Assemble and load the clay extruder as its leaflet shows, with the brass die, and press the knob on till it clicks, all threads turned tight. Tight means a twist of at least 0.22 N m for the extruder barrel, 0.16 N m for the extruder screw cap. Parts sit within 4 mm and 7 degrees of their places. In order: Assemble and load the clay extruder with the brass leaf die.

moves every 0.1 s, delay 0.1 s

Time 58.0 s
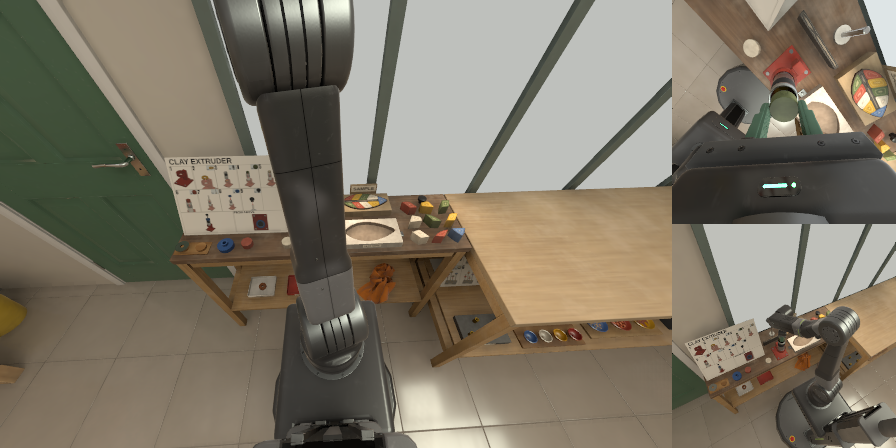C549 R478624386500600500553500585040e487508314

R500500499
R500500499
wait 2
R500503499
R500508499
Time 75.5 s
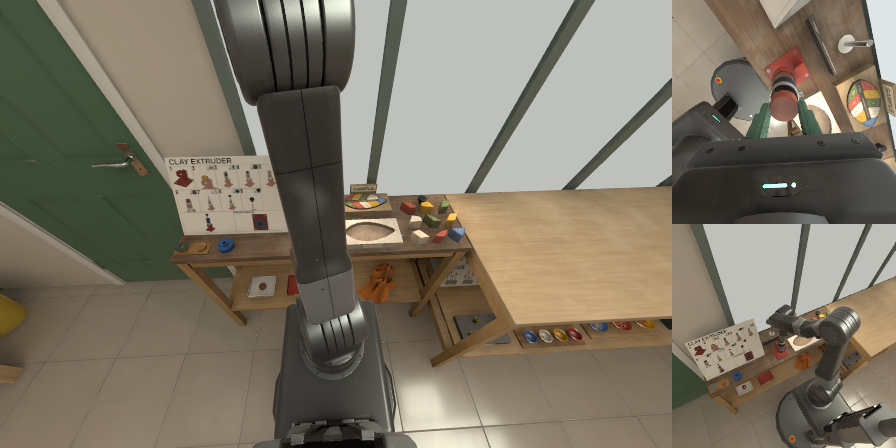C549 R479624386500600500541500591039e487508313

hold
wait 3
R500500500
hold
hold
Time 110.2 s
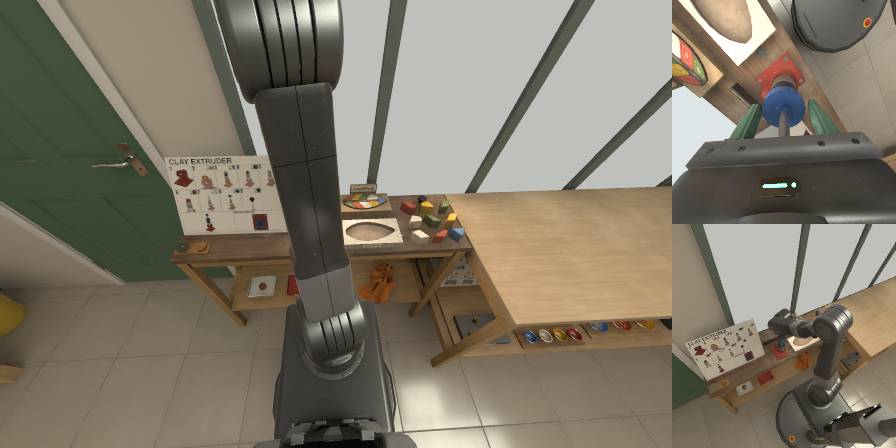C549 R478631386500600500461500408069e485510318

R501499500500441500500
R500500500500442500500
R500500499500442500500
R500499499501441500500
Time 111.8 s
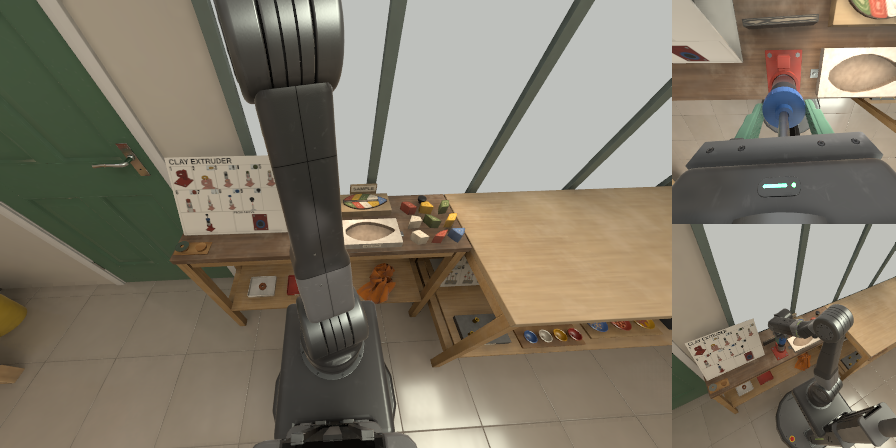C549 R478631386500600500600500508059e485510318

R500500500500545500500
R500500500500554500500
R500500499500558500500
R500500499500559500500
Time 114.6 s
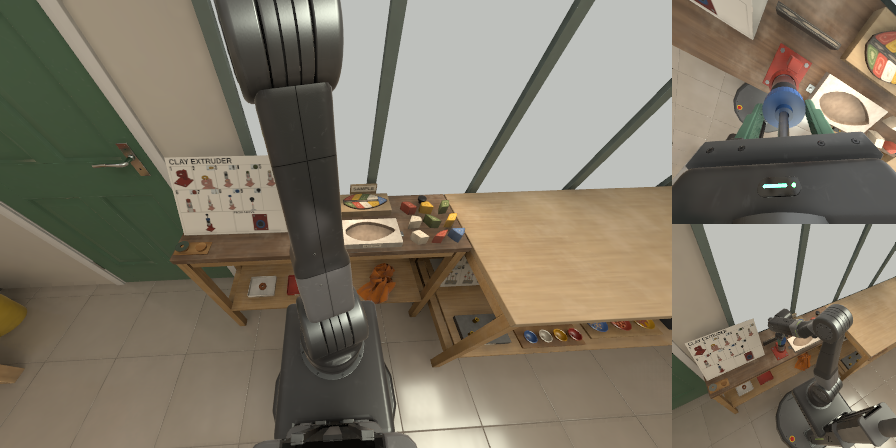C549 R478631386500600500582500557059e485510319

hold
hold
R500499499501500500510
hold
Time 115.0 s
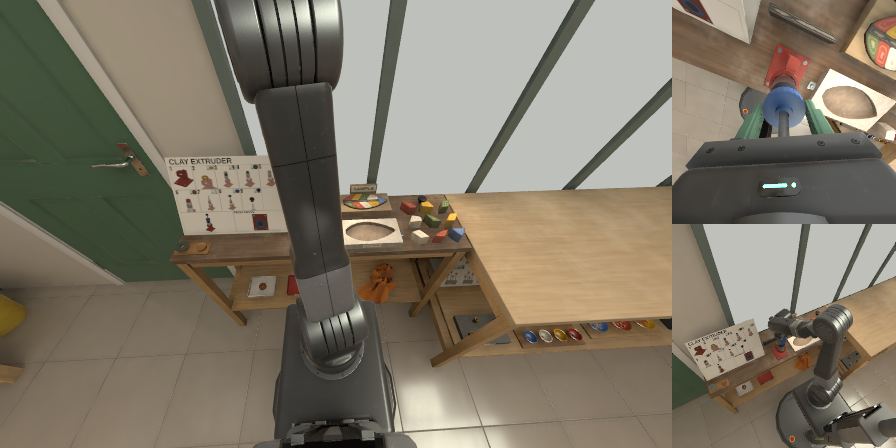C549 R478632386500600500585500552059e485510318

R500499499500500500500
hold
hold
hold
hold
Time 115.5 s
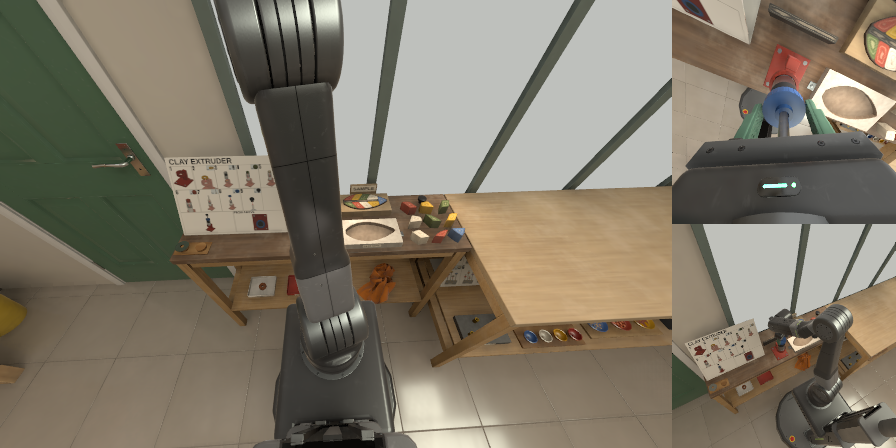C549 R478631386500600500585500552069e485510318

R500500500
R500500500500497500500
R500500499500486500500
R501500499500473500500
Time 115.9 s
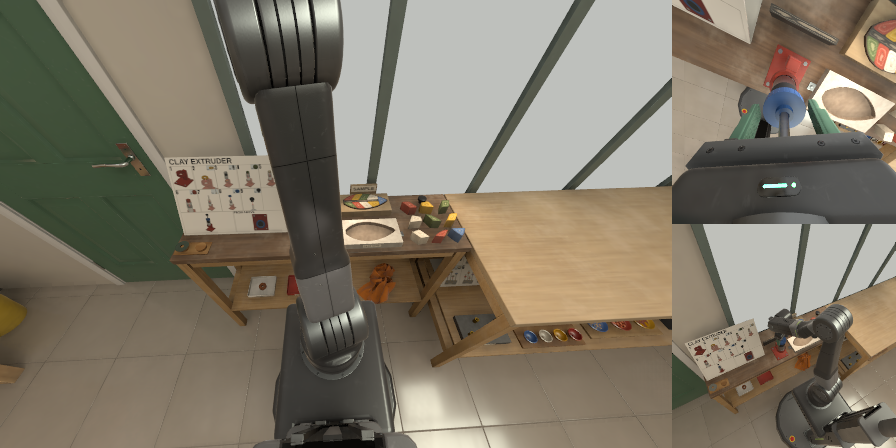C549 R478631386500600500583500556069e485510319

R501499499500462500500
R500499499500454500500
R500500500500451500500
R500500500500450500500
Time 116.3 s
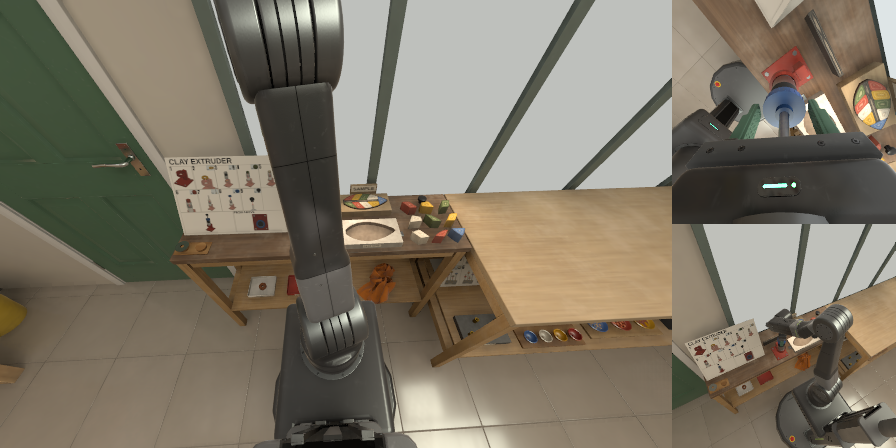C549 R478631386500600500527500596069e485510319

R501499499500450500500
R501499499500450500500
R500500499500451500500
R500500500500453500500
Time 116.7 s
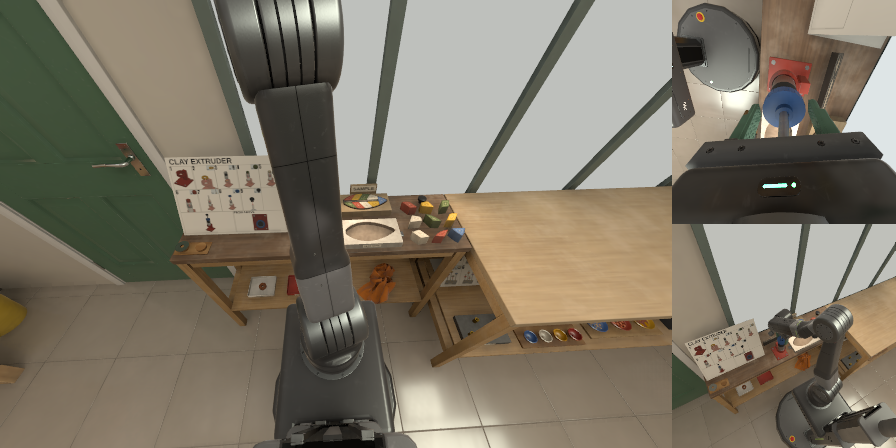C549 R478631386500600500462500593069e485510318

R500500499500459500500
R500499499500469500478
R500499499500484500500
R501500500500495500500
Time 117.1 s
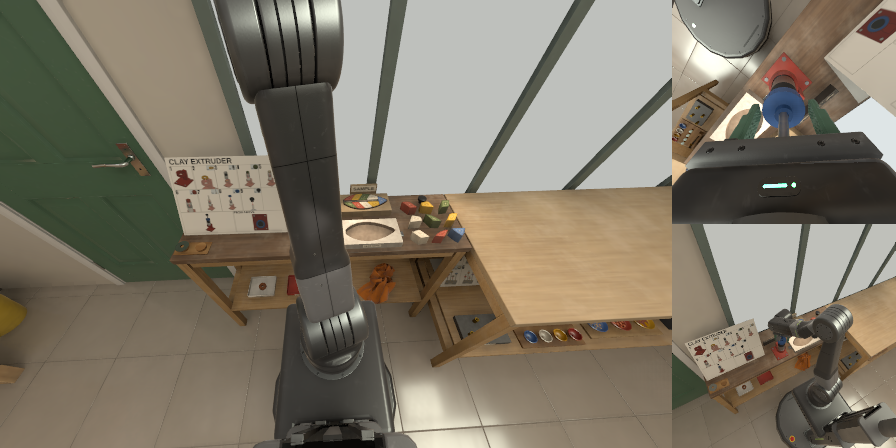C549 R478631386500600500420500560069e485510318

R501500500
hold
hold
R500500500500504500500
R500500500500515500500
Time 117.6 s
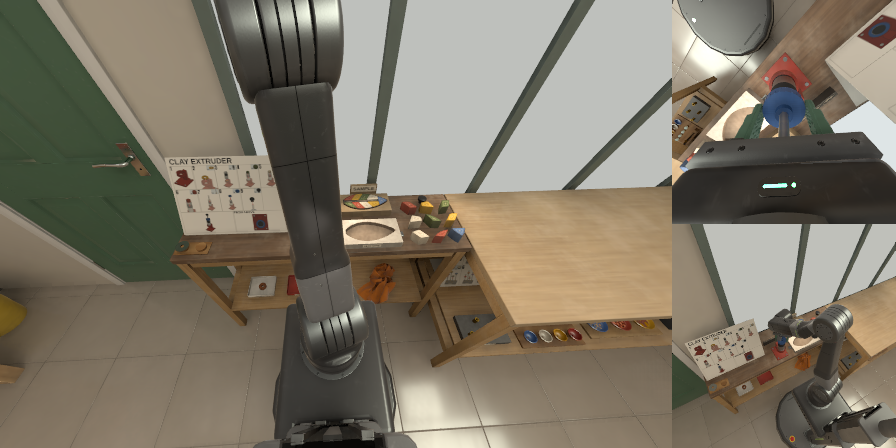C549 R478631386500600500419500559059e485510319

R500500500500528500500
R500500500500541500500
R500500500500550500500
R501500500500553500500
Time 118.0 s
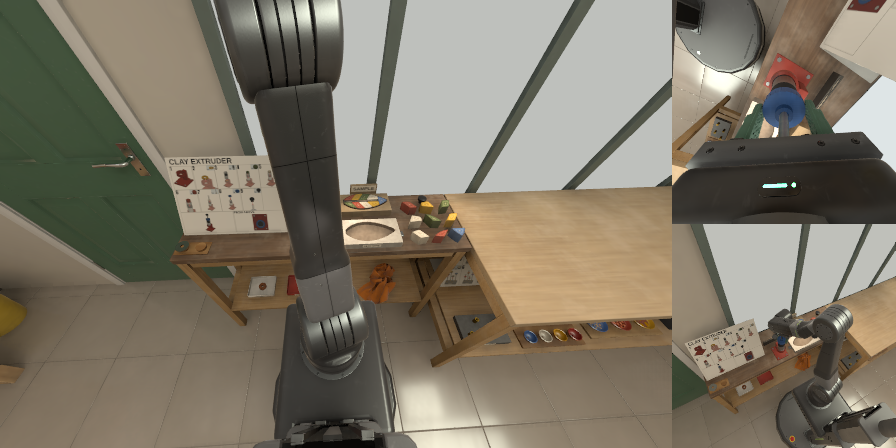C549 R478631386500600500448500585059e485510319

R501500500500551500500
R501500500500543500500
R501500499500536500500
R500500499500532500500
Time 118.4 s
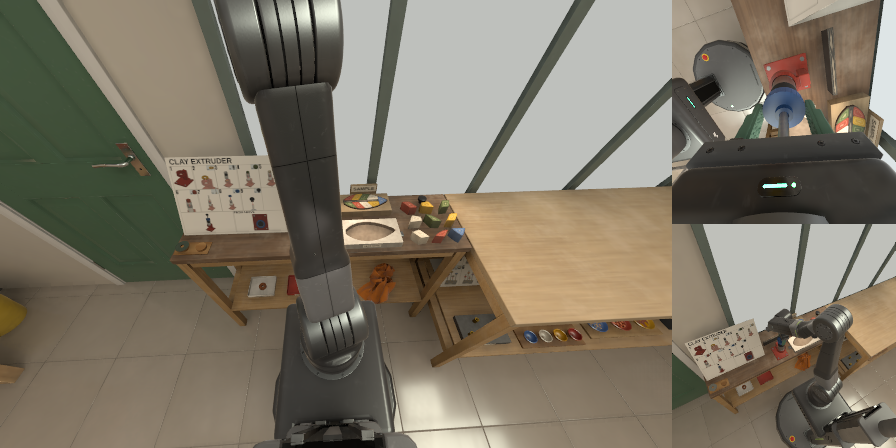C549 R478631386500600500518500598059e485510319

R500500499500528500500
R501500499500522500500
R501500499500514500500
R500500499500509500500
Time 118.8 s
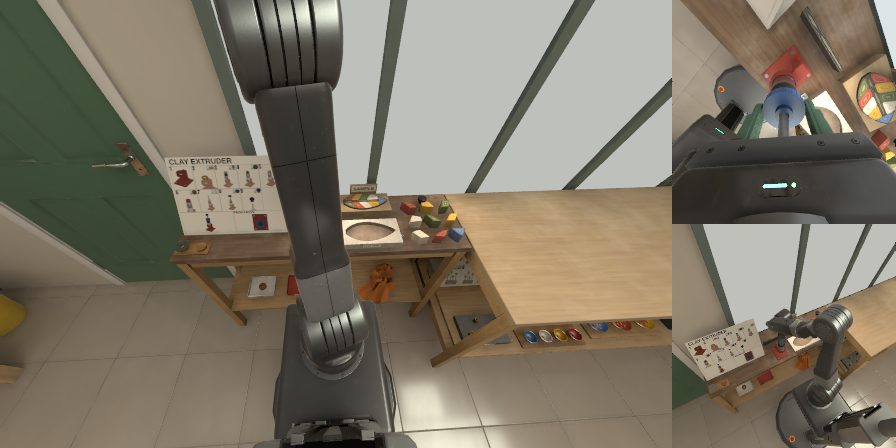C549 R478632386500600500554500584058e485510319

hold
hold
R500500499500502500513
hold
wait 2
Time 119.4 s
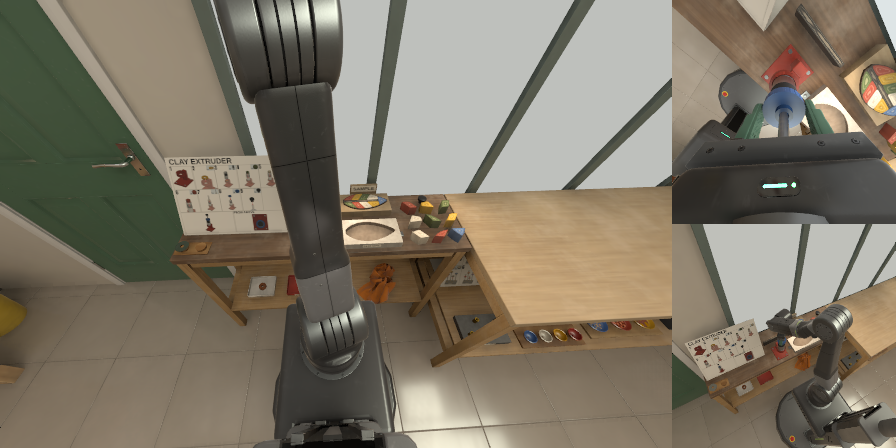C549 R478632386500600500559500581058e485510319

hold
hold
R501499500
hold
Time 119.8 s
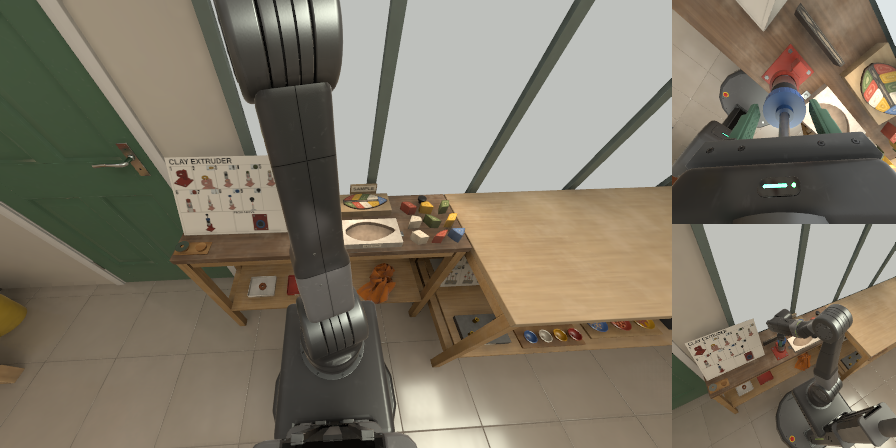C549 R478632386500600500560500580072e485510319

hold
R500498499
R500492499
R500483499
R501471499
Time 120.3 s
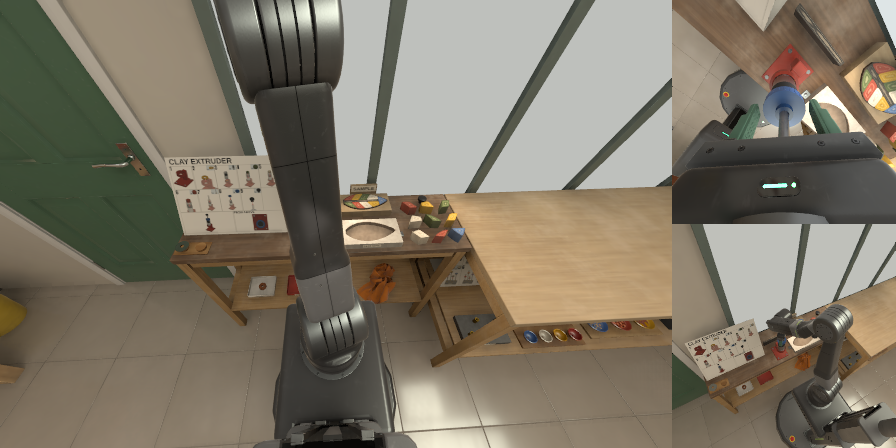C549 R478629386500600500560500580072e486509316

R501463499
R504459501
R510462503500500500480
R527477511
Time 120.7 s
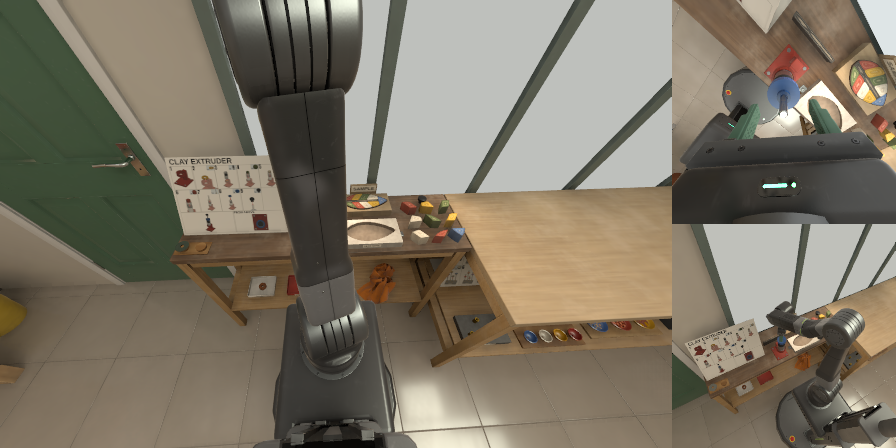C549 R479615386500600500560500580072e489507309

R543492519
R551503524
R552508524500498500500
R552512523500492499500
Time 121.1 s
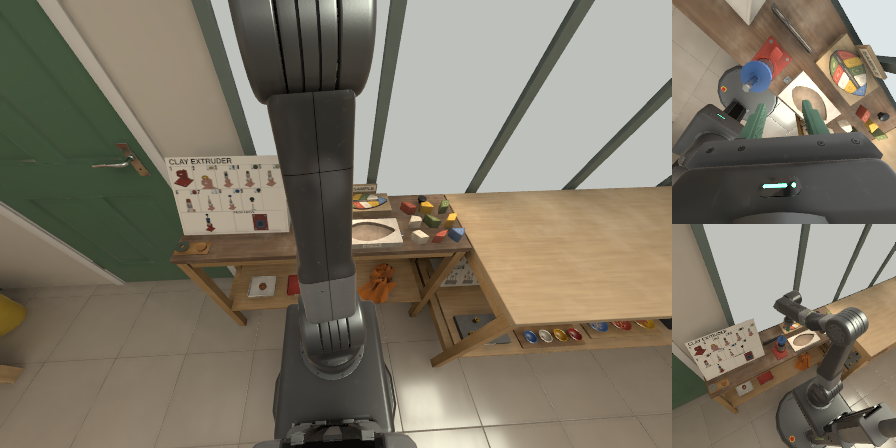C549 R497610395500600500560500580052e493508315

R552514523500485498500
R551516523500479498500
R551518522500476497500
R551520522500473497500
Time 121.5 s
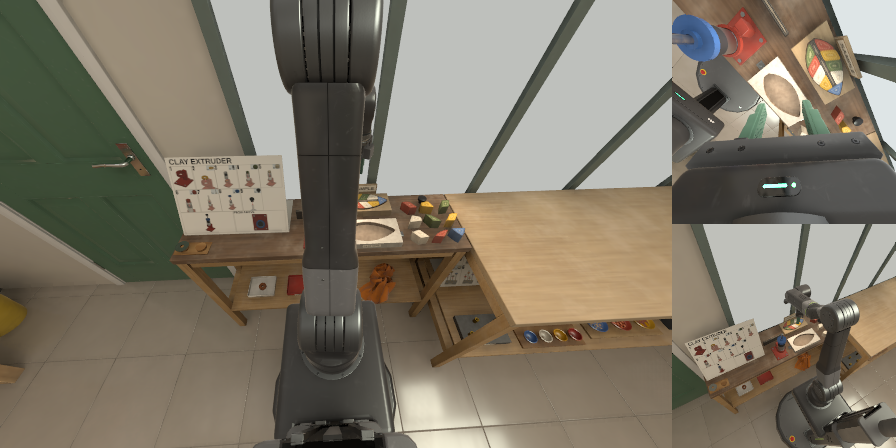C549 R520616405501600499539500592052e499513329

R550521522500470497500
R549522522500468497500
R548523521501468496500
R548525521501467496500
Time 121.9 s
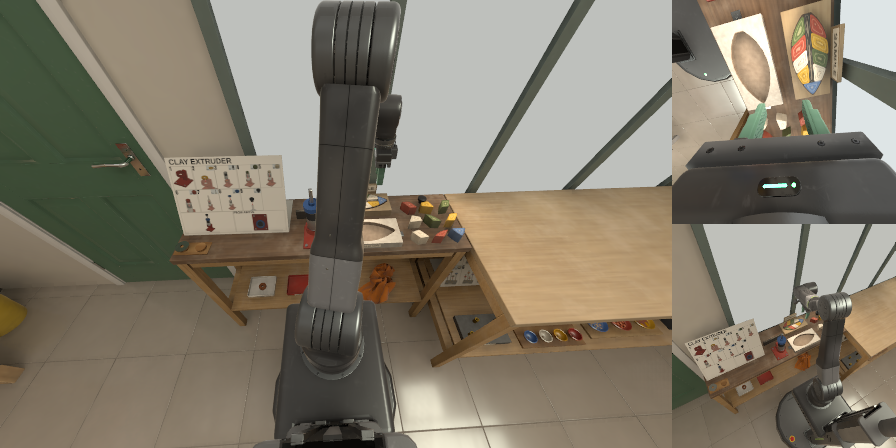C549 R541626415505600500495500600052e508521343

R548526521501467496500
R547528521502467497500
R545528521502468497500
R544529520502469497500
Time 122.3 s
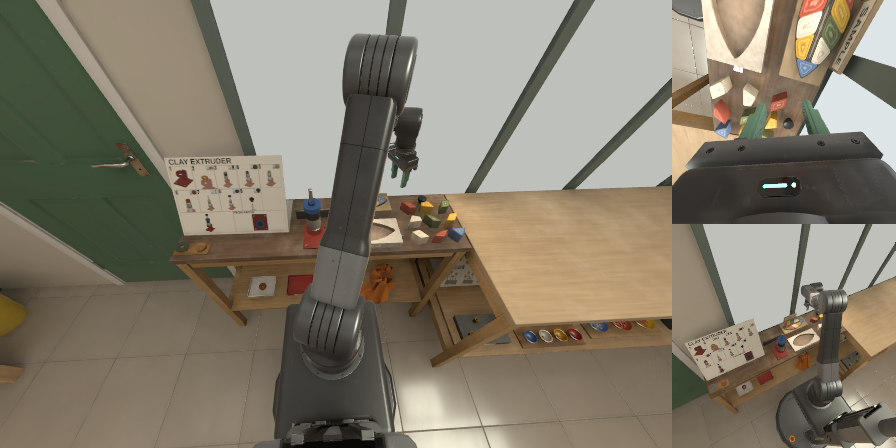C549 R560636423507600505453499588052e516528352

R543531520502471497500
R543533520503473498500
R542534519503476498500
R539533517502482498500
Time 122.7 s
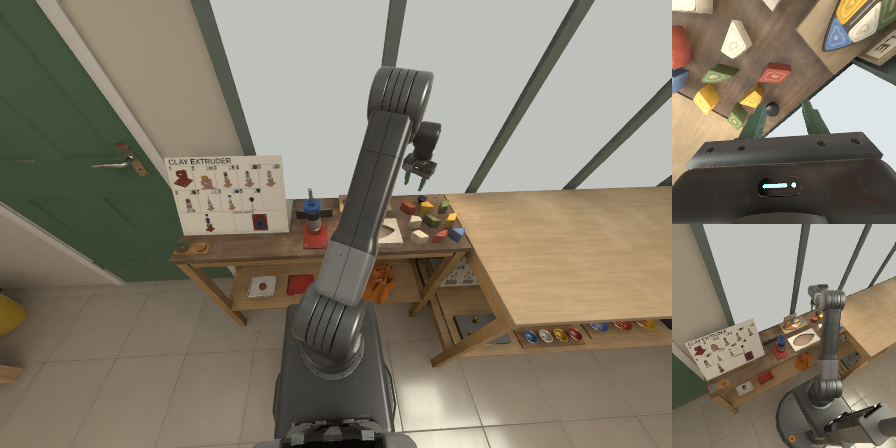C549 R581651433507599512418499557052e532546365

R534531515501488499500
R524524511
R514515506501498499500
R505506502
